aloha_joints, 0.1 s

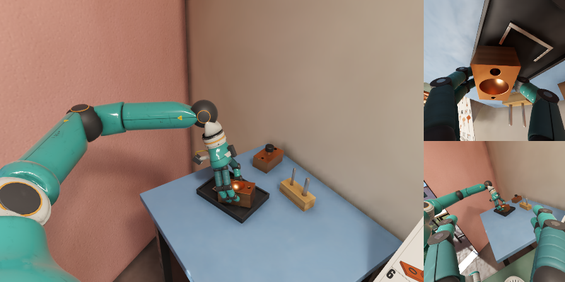R joints 33 49 32 137 112 -64 86, 392 -169 272, 35 93 -9, 90 -36 -26, 126, tips 0 -75 146, 12 74 147, -12 74 147. L joints 80 77 -48 92 -77 70 67, 578 259 48, 16 -43 -89, 82 56 -13, 50, tips 0 34 145, 12 -33 146, -12 -33 146. Torso joints 379. Base. Camera 161 -228 656, 47 68 -57, 82 -57 0
[1.392, 1.349, -0.830, 1.609, -1.340, 1.228, 1.162, 0.40, 0.000, 0.034, 0.145, 0.012, -0.033, 0.146, -0.012, -0.033, 0.146, 0.573, 0.857, 0.558, 2.398, 1.947, -1.119, 1.497, 1.00, 0.000, -0.075, 0.146, 0.012, 0.074, 0.147, -0.012, 0.074, 0.147, 0.379, 0.000, 0.000, 0.000]

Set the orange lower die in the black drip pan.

[1.406, 1.355, -0.826, 1.614, -1.337, 1.244, 1.162, 0.28, 0.000, 0.008, 0.137, 0.012, -0.014, 0.142, -0.012, -0.014, 0.141, 0.572, 0.856, 0.559, 2.399, 1.948, -1.119, 1.497, 1.00, 0.000, -0.075, 0.146, 0.012, 0.074, 0.147, -0.012, 0.074, 0.147, 0.379, 0.000, 0.000, 0.000]
